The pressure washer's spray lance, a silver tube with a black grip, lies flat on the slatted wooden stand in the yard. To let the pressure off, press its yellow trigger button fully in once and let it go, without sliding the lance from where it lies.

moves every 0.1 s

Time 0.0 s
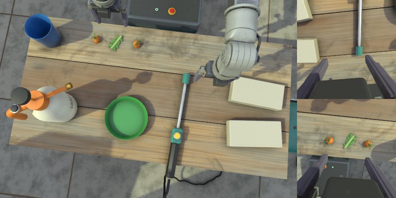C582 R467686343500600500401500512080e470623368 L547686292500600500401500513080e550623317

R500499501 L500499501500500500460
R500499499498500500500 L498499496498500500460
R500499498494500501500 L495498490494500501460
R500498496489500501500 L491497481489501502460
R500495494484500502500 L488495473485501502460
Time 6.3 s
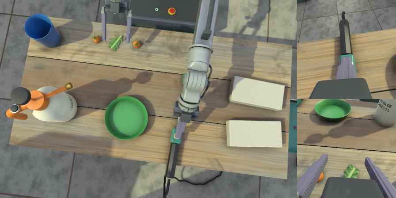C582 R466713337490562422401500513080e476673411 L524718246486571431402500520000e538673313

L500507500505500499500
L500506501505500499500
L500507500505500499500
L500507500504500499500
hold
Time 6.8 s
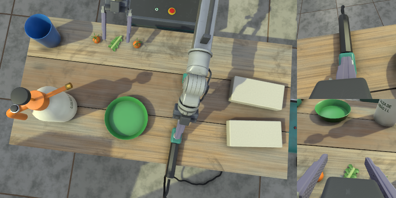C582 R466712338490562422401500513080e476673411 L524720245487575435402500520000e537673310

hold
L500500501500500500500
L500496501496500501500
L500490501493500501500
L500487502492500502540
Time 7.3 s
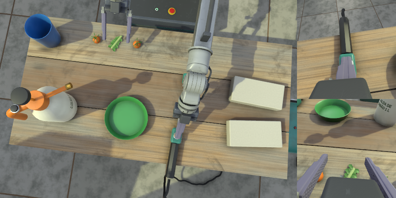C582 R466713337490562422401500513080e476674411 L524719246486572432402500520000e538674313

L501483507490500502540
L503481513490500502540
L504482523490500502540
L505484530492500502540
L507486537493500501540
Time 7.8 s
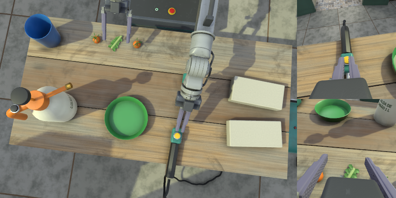C582 R466713337490562422401500513080e476673411 L525711253484560421402500520013e540673327

L508489540495500501540
L508492540496500501540
L507494537497500501540
L505496529498500500540
L504497520
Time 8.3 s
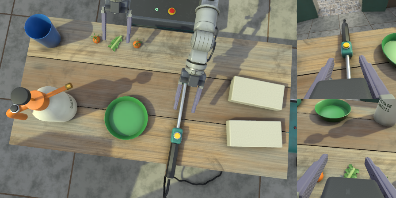C582 R466713337490562422401500513080e476673411 L529708270483554418402500520054e544673347

L502498510
hold
hold
hold
hold
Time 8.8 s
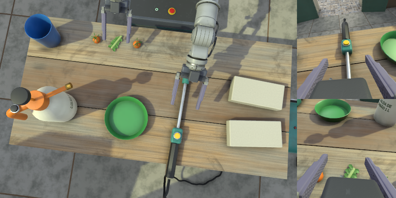C582 R466713337490562422401500513080e476673411 L530707273483554417402500520080e545673350

hold
hold
hold
hold
hold
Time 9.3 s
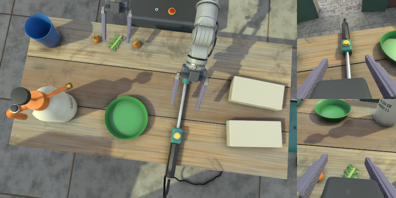C582 R466713337490562422401500513080e476673411 L530707273483554417402500520080e545673350

done
